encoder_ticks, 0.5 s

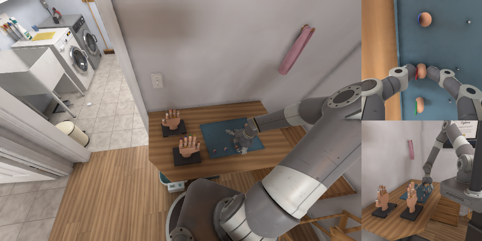R joints 30 44 26 121 -53 26 -5, 512 -50 35, 3 2 -100, 86 51 4, 16, tips 0 -21 175, 30 124 157, 0 17 177, -30 121 161. Torso joints 859. Base. Head 20 54. Camera 9 182 879, 55 20 -81, 34 -94 0
2386,2553,2338,3420,1447,2347,1993,16,0,-21,175,30,124,157,0,17,177,-30,121,161,859,0,0,2048,2276,2662

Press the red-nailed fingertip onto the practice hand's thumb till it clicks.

2399,2538,2355,3425,1457,2362,1976,0,0,5,162,30,110,169,0,-22,155,-30,109,169,859,0,0,2048,2276,2662
